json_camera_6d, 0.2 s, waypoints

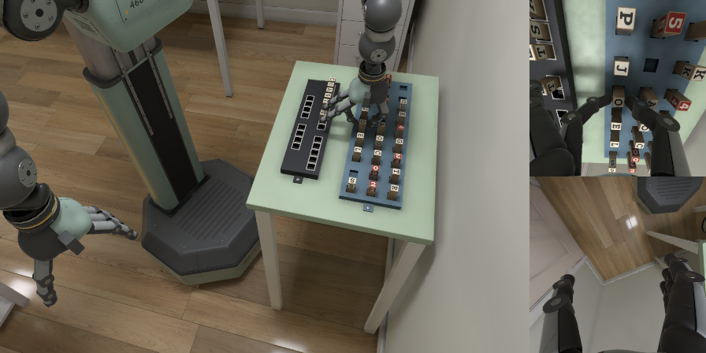R -285 134 634, 7 58 81, 59 -68 44, 126, tips 0 -75 145, 23 74 147, 0 74 147, -23 74 147. L 255 -143 1028, 7 58 81, 96 18 -21, 19, tips 0 20 145, 23 -101 130, 0 -16 146, -23 -100 131. Base. Camera 803, -7 -59 -81
{"right": {"position": [-0.285, 0.134, 0.634], "rotation": [-0.801, -0.451, 0.394, 0.595, -0.675, 0.436], "gripper": 0.126, "thumb": [0.000, -0.075, 0.145], "index": [0.023, 0.074, 0.147], "middle": [0.000, 0.074, 0.147], "ring": [-0.023, 0.074, 0.147]}, "left": {"position": [0.255, -0.143, 1.028], "rotation": [0.270, -0.791, 0.549, 0.960, 0.180, -0.213], "gripper": 0.019, "thumb": [0.000, 0.020, 0.145], "index": [0.023, -0.101, 0.130], "middle": [0.000, -0.016, 0.146], "ring": [-0.023, -0.100, 0.131]}, "base": [0.000, 0.000, 0.000]}

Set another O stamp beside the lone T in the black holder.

{"right": {"position": [-0.286, 0.134, 0.634], "rotation": [-0.801, -0.451, 0.394, 0.595, -0.675, 0.437], "gripper": 0.126, "thumb": [0.000, -0.075, 0.145], "index": [0.023, 0.074, 0.147], "middle": [0.000, 0.074, 0.147], "ring": [-0.023, 0.074, 0.147]}, "left": {"position": [0.255, -0.143, 1.029], "rotation": [0.271, -0.791, 0.549, 0.960, 0.180, -0.214], "gripper": 0.014, "thumb": [0.000, 0.018, 0.145], "index": [0.023, -0.102, 0.129], "middle": [0.000, -0.014, 0.147], "ring": [-0.023, -0.103, 0.129]}, "base": [0.000, 0.000, 0.000]}
